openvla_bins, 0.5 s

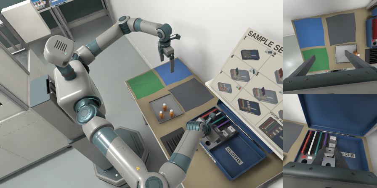R 429 205 959, 69 17 70, 47 64 -61, 39. L 177 -201 1175, 18 62 77, 40 67 -63, 128. Base. Camera 1078, -18 -62 -77

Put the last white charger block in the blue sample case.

136 145 147 129 128 130 0 128 128 128 128 128 128 255 128 128 128
